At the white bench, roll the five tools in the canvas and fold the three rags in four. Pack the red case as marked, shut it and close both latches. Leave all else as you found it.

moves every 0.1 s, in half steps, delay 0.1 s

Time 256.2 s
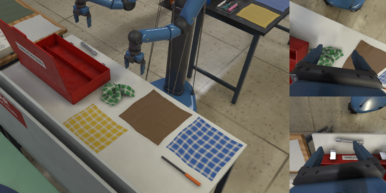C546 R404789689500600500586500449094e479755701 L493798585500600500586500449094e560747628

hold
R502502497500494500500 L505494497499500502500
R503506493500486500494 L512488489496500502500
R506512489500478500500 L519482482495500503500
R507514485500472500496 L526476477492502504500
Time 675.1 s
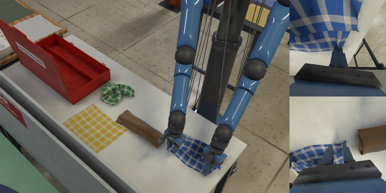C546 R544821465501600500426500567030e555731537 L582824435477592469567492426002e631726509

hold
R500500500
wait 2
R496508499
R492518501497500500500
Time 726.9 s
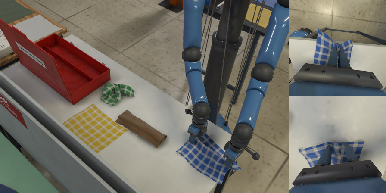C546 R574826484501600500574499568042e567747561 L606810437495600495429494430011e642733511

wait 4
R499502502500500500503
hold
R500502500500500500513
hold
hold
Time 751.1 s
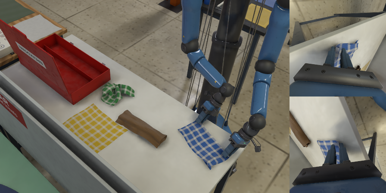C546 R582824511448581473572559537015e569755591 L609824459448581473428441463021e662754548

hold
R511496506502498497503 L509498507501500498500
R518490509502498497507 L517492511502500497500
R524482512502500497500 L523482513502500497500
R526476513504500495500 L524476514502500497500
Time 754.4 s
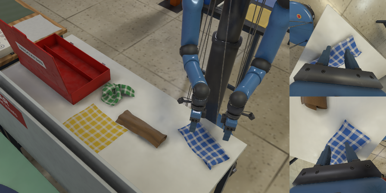C546 R569806487496599486522514597046e566753576 L609806476495599486477485404048e657754551

R487502469508470499505 L482502519510470497503
R491502470507470498500 L482502516508470499500
R494504472506470499500 L483506515508468499500
R500508474504468501500 L482510516507468501500
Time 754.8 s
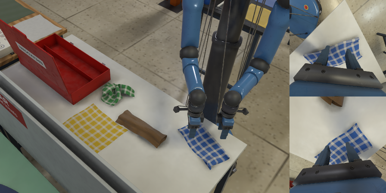C546 R566807480500600492498508600051e565749566 L605807480499600492501492400051e654753549

R505510478504468501504 L480510515506470502504
R505510481506468502500 L482510513506470502500
R503510480506468502500 L480510512504468501500
R503510480504472501500 L482510513504470501500
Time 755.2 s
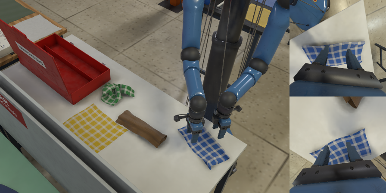C546 R567810475500600497473503596055e565746558 L601810483500600496526496403055e652752547

R505508481504474501503 L483510512504474501503
R504506485503478500500 L487508510504478501500
R502506488502484501500 L491504505503484502500
R501504496502490501500 L495502503502492501500
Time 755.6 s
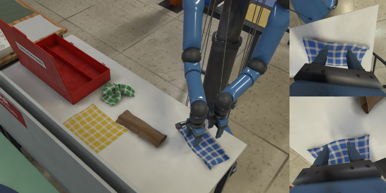C546 R567812471500600500456500590058e565742551 L597812486500600499544500410058e650752546

hold
hold
L502498501500500500500
L500500500
R500500497500498500500 L497510500500496500500
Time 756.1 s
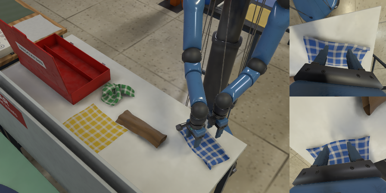C546 R568812471500600500453500588058e566741550 L597812486500600500546500411058e650752546

R500500497498496499500 L494520501500494500496
R499500494498494499500 L493530499500492500500
R499502494500492500500 L491536498500490500500
R499504494500494500500 L493540499500492500500
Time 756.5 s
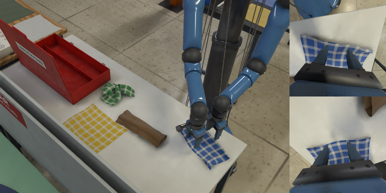C546 R567812470500600500450500587058e565741549 L595817486500600500550500414058e649751545

R498508496500496500500 L496538499500496500500
R498506496 L497530500500498500500
R500504497 L497522500
hold
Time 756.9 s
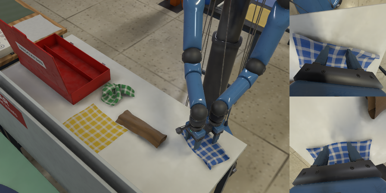C546 R567814469500600500448500585058e565740548 L594825485500600500553500415054e647751544

R500500500 L502502501
hold
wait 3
L500502500
L500504500
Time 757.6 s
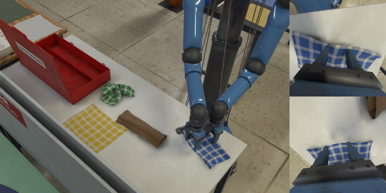C546 R567814469500600500448500585058e565740547 L594826486500600500553500415054e647751543

hold
L500502500500500500492
L500502500
L500502500
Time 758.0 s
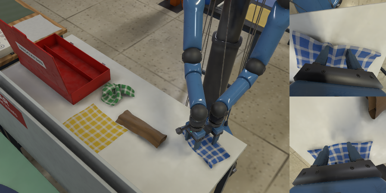C546 R567814469500600500448500585058e565740547 L594826486500600500553500415054e647750543

L500504500
hold
hold
L500504500500500500496
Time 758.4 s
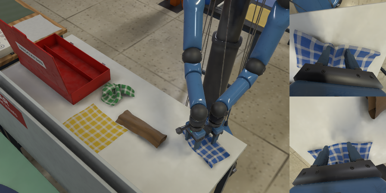C546 R567814469500600500448500585058e565740547 L594826485500600500553500415047e647750543

hold
L500504500500500500493
hold
hold
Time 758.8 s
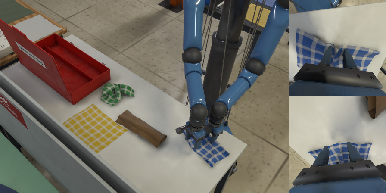C546 R567814469500600500448500585058e565740547 L594826485500600500553500415036e647750543

hold
L502504501500500500495
hold
L502506501500500500494
hold
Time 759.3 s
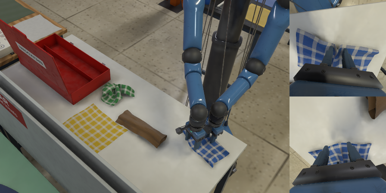C546 R567814469500600500448500585058e565740547 L594826485499600500553500415026e647750543

L502504501501500498494
hold
L502506501500500500494
hold
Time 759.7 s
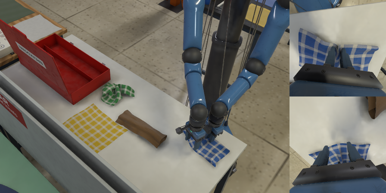C546 R567814469500600500448500585058e565740547 L594826485500600500553500415015e647750543

L502504501501500498495
hold
L502506501498500499497
hold
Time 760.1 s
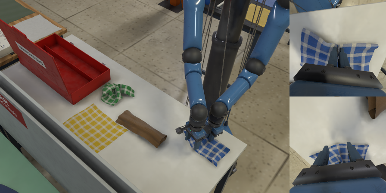C546 R567814469500600500448500585058e565740547 L594826485500600500553500415007e647750543

L502504501
hold
L502506501
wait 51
L500494500494500511500
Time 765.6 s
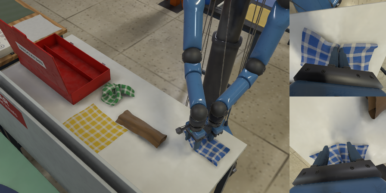C546 R567814469500600500448500585058e565740547 L594826485500600499553499415007e647750543

L503486500487500523500
L503480500485500529495
L502476501484500526500
L502484501490500515500
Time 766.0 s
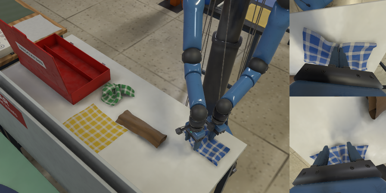C546 R567814468500600500448500585058e565740547 L594824485486599492553501415005e654753550

L500494500
hold
hold
hold
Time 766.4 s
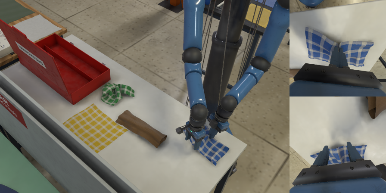C546 R567814469500600500448500585058e565740547 L594822486479597488553501415004e657754554

hold
hold
hold
hold
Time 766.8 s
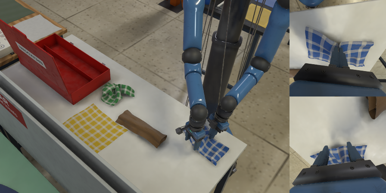C546 R567814469500600500448500585058e565740547 L594822485479597488553501415004e657754554

hold
R506506502 L500500500499500502500
R516512505500498500500 L500500500498500503500
R525516507 L502498501496500505500
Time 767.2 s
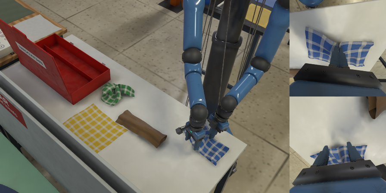C546 R568814469500600500448500585058e566740547 L594822485479597487553501415004e657754554

R528518510500500500497 L502498501496500505500
R528518510500500500497 L499498502496500505500
R528520507
R519526505 L499500502499500502500
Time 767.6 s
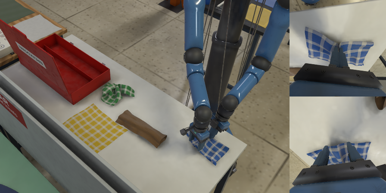C546 R574818471500600500447500585055e568740548 L594821486476596485553500415004e659755556

R507532503 L500500500
R503528502
R503518502
R502508501
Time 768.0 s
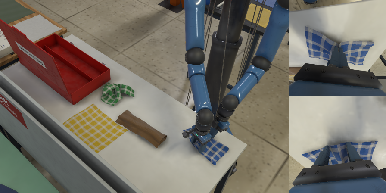C546 R576825471500600500447500585055e569739547 L594821485475596484553500415004e659755556

hold
R500500500
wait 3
R500502500
R500504500
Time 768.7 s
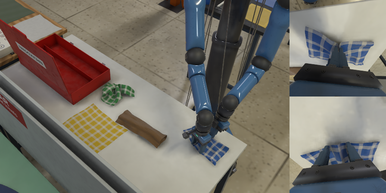C546 R576826472500600500447500585055e569739546 L594821485475596484553500415004e659755556

hold
R499504502500500500494
hold
R500506500
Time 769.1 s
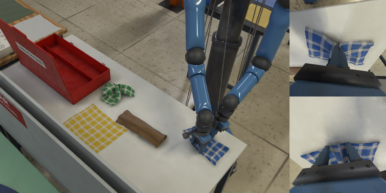C546 R576826471500600500447500585055e569739546 L594821486475596484553500415004e659755556

hold
R500506503500500500494
hold
hold
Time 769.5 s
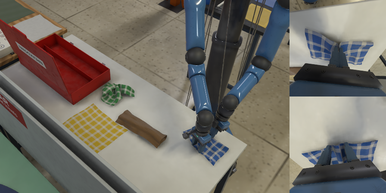C546 R576826471500600500447500585043e569738546 L594821486475596484553500415004e659755556

hold
R500506503500500500494
hold
hold
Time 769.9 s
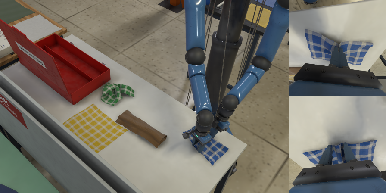C546 R576826471500600499447500585037e569739546 L594821486475596484553500415004e659755556

hold
R500506503501500498495
hold
R499506502500500500493
hold
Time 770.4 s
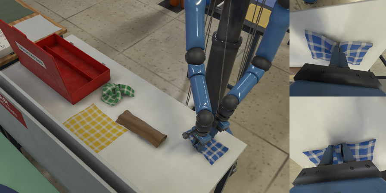C546 R576826471500600500447500585026e569738546 L594821486475596484553500415004e659755556

hold
hold
R500506503500500500495
hold
R500506503502500501494
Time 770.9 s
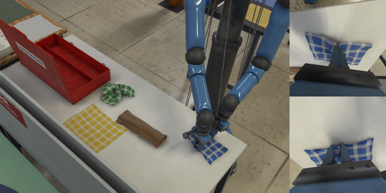C546 R576826471500600499447501585021e569739546 L594821486475596484553500415004e659755556

hold
R499508502501500498494
hold
R499506502500500500495
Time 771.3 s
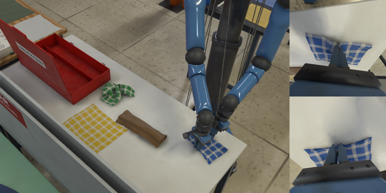C546 R576826471500600500447500585011e569738545 L594821486475596484553500415004e659755556

hold
hold
R500506503
hold
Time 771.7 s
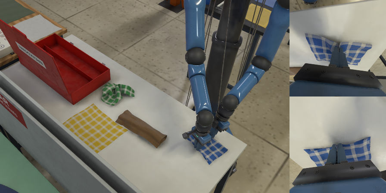C546 R576826471500600500447500585007e569738546 L594821486475596484553500415004e659755556

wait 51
R500496503501498498500 L501492498501498498500
R499486502501498496500 L501482498501498496500
R497476500501498496500 L501474498501498493500
R498468503501498496500 L503470500502496491500
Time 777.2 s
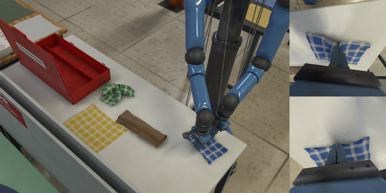C546 R576825471502600500446501584007e569739547 L595820485477596485554500416004e659755556

R498466503502498494500 L503468500503496493500
R499466502502498494500 L503468500503498493500
R497472500501498496500 L504476498502498494500
R499482502501498496500 L501482498501498496500
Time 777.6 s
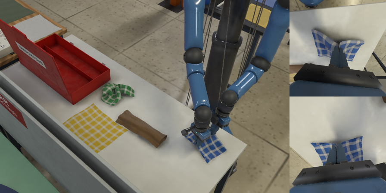C546 R576817472506600501445502583007e567741549 L595813485483598486556498417004e657754554

R500492500
L502498501
hold
hold
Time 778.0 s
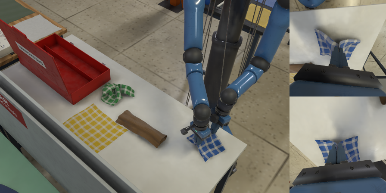C546 R576815472508600502444503583007e567741549 L595810485485598486556497417004e657754554

hold
R507488501497498500500 L506488502497498498500
R516474500494496498500 L513476503495496496500
R521464499494494495500 L521466506494496495500
R527456498492494494500 L525458507492494494500
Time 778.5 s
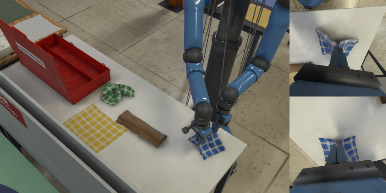C546 R577812472508600500443505582007e567742551 L597808485486598484557495418004e658754555

R531456499492494494500 L529458505492492494500
R534462496494494495500 L533464503495492493500
R541470494494492495500 L536472500495494493500
R547478492494492495500 L542478498494492495500
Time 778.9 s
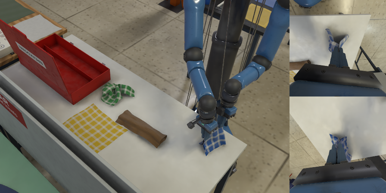C546 R584803471513599495439512579007e569744554 L603799487491597479561488422004e660755558

R549482490494492495500 L545480498494492495500
R550478489494492495500 L545480498494492495500
R550478492495492496500 L545480498495490493500
R550480492495492496500 L545480498495490493500
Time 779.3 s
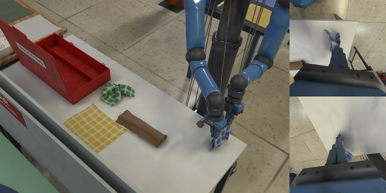C546 R595798469517598491435518574007e572743553 L613794486496596474565482426003e664755562

R550486492495492493500 L545486498495492496500
R552492493495492493500 L548492497494494495500
R553498494494492495500 L548498500495494493500
R552500496494494495500 L547502499495494493500
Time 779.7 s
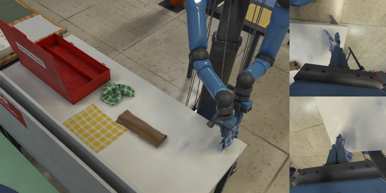C546 R606795468521597489431523569007e575742552 L623791485502595470568477431003e667755566

R549502496497496495500 L547504499497494495500
R545502495497496495500 L542502498495494496500
R537502496495494496500 L534500499495494496500
R528500497497496498500 L526500500
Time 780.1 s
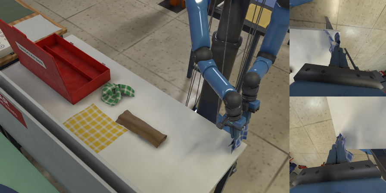C546 R618796466525596486430528565007e579741551 L633792485507594467571472435003e670755570

R514500498 L513500500498498499500
R503500500 L504500501
hold
hold
